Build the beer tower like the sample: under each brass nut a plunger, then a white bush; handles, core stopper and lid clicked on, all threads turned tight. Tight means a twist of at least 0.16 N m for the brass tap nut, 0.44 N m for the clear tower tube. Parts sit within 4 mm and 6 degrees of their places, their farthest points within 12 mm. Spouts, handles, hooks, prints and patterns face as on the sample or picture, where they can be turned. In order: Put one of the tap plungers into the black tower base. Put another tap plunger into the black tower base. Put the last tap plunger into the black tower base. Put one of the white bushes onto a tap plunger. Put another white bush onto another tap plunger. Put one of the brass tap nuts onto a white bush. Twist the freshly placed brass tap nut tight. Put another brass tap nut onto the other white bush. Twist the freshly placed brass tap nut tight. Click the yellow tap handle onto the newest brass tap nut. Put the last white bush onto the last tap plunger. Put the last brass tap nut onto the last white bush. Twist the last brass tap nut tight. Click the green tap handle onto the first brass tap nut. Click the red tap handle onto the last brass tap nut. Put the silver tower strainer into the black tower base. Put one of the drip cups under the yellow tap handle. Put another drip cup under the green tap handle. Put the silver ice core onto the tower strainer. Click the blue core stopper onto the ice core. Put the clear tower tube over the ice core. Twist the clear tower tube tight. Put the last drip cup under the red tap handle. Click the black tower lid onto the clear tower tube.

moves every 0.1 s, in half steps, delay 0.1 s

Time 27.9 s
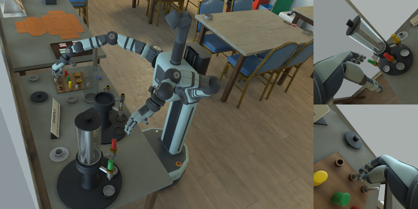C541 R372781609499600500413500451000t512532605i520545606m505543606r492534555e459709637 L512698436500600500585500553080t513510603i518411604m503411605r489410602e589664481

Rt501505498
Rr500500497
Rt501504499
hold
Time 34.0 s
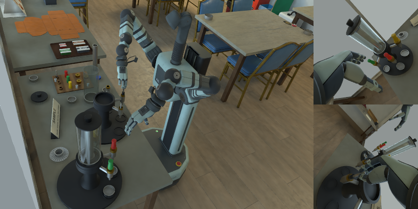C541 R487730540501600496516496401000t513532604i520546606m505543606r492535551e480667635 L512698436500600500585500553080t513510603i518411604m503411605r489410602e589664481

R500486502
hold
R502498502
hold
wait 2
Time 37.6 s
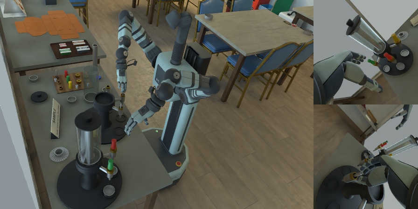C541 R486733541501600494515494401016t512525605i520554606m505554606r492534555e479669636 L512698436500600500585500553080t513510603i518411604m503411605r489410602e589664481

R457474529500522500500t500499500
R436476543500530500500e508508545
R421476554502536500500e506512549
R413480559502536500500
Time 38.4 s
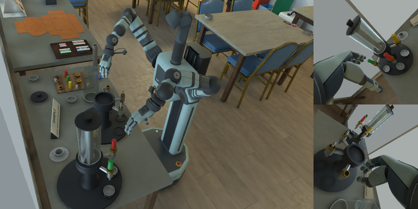C541 R455726561499600495471495405018t512524605i520554606m505555606r492534555e482673653 L512698436500600500585500553080t513510603i518411604m503411605r489410602e589664481

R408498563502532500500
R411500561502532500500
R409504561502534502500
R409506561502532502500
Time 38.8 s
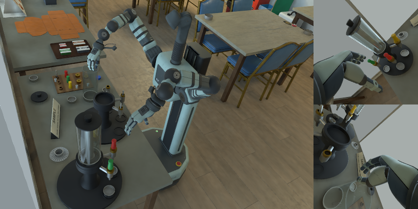C541 R435727574498600496449496414018t512524605i520554606m505555606r492534555e482675657 L512698436500600500585500553080t513510603i518411604m503411605r489410602e589664481

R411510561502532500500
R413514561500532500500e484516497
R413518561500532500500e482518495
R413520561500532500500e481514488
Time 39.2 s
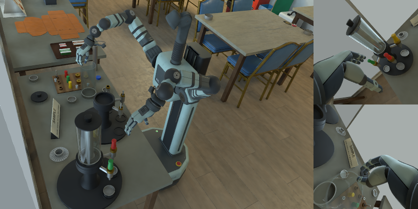C541 R417730587498600497431497428018t512524605i520554606m505555606r492534555e480678657 L512698436500600500585500553080t513510603i518411604m503411605r489410602e589664481

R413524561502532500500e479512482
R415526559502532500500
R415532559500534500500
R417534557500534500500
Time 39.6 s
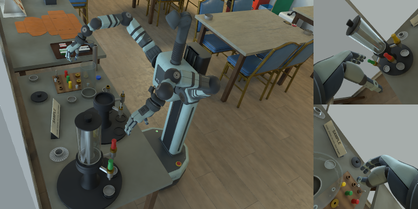C541 R398735599498600499416498446018t512524605i520554606m505555606r492534555e476681653 L512698436500600500585500553080t513510603i518411604m503411605r489410602e589664481

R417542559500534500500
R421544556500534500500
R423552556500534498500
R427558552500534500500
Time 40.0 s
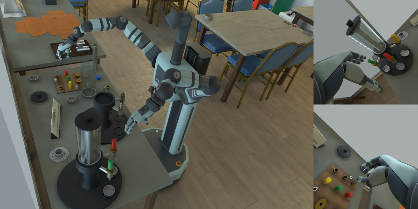C541 R381745612499600499405499469018t512524605i520554606m505555606r492534555e469686646 L512698436500600500585500553080t513510603i518411604m503411605r489410602e589664481

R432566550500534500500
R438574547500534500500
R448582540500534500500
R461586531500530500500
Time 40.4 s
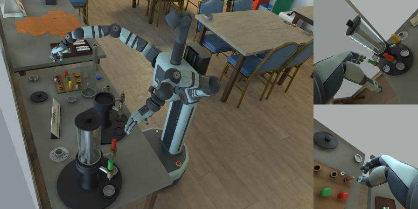C541 R368761622500600500400500493018t512524605i520555606m505555606r492534555e461699635 L511698436500600500585500553080t513510603i518411604m503411605r489410602e589664481

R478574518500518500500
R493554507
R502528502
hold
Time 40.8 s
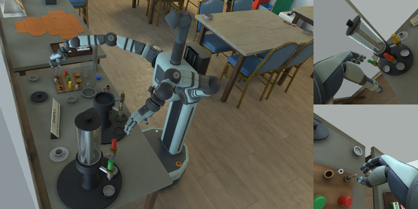C541 R364773624500600500400500501018t512524605i520555606m505555606r492534555e458708631 L511698436500600500585500553080t513510603i518411604m503411605r489410602e590664481

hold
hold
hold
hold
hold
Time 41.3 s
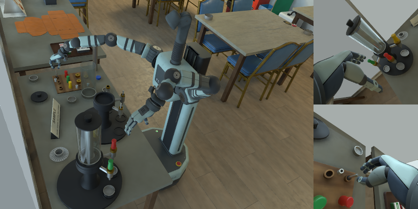C541 R364773624500600500400500501018t512524605i520555606m505555606r492534555e458708631 L511698436500600500585500553080t513510603i518411604m503411605r489410602e589664481

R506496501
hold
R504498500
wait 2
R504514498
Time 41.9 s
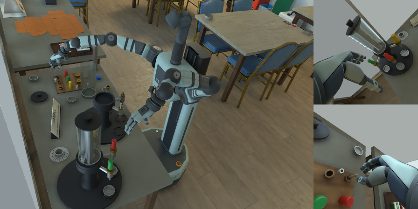C541 R365773624500600500400500501018t512524605i520555606m505555606r492534555e458708631 L512698436500600500585500553080t513510603i518411604m503411605r489410602e589664481

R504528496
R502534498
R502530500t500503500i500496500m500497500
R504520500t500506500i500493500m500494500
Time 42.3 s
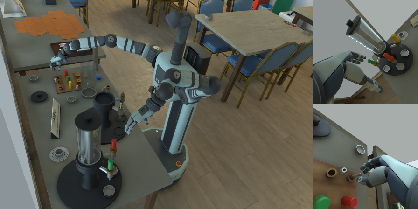C541 R364778623500600500400500501018t512524605i520554606m505555606r492534555e457712631 L512698436500600500585500553080t513510603i518411604m503411605r489410602e589664481

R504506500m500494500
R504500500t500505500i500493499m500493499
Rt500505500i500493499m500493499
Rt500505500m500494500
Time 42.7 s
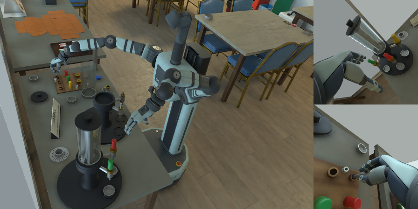C541 R365780623500600500400500501004t512530605i520546606m505547606r492534555e457712631 L512698436500600500585500553080t513510603i518411604m503411605r489410602e589664481

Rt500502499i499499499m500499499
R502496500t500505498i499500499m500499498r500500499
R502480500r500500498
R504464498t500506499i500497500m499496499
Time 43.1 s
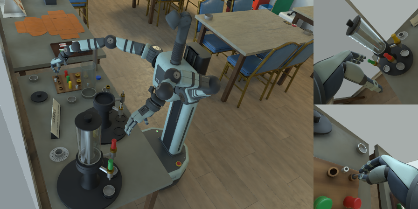C541 R364780623500600500400500501001t513532604i520544605m506546605r492534555e457712631 L512698436500600500585500553080t513510603i518411604m503411605r489410602e589664481

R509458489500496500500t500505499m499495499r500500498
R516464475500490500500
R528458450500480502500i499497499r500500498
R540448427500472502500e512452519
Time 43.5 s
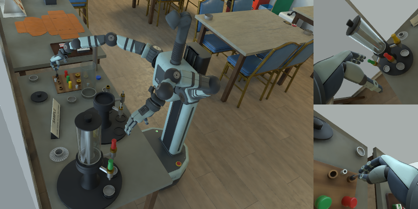C541 R366773620500600500400500496000t513532605i520543605m505545606r492534553e459704633 L512698436500600500585500553080t513510603i518411604m503411605r489410602e589664481

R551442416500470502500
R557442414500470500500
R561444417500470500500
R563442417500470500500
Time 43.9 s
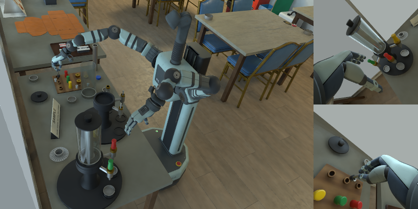C541 R376761602499600500403499475000t513532605i520543605m505545606r492534551e463693637 L512698436500600500585500553080t513510603i518411604m503411605r489410602e589664481

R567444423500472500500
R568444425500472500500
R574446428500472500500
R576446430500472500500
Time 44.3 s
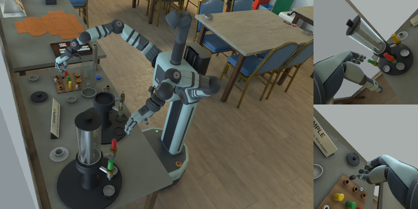C541 R390750586499600500410499456000t513532605i520543605m505545606r492534551e467684638 L512698436500600500585500553080t513510603i518411604m503411605r489410602e589664481

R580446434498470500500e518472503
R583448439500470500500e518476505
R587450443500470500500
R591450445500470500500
